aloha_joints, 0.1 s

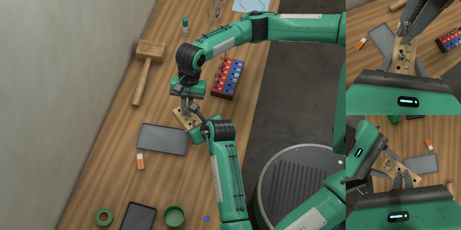R joints 73 5 -59 81 79 -92 154, 611 121 197, -4 42 -91, 100 8 0, 8. L joints 62 50 -61 123 62 -72 -153, 570 145 149, 45 -38 -81, -65 -76 0, 60. Torso joints 587. Camera 409 748 1311, 19 -47 -86, -96 -29 -5
[1.082, 0.876, -1.068, 2.148, 1.087, -1.260, -2.669, 0.54, 1.279, 0.092, -1.032, 1.406, 1.373, -1.612, 2.680, 0.07, 0.587]

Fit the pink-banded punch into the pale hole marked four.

[1.081, 0.877, -1.067, 2.150, 1.086, -1.258, -2.668, 0.45, 1.271, 0.095, -1.034, 1.410, 1.368, -1.606, 2.677, 0.00, 0.587]
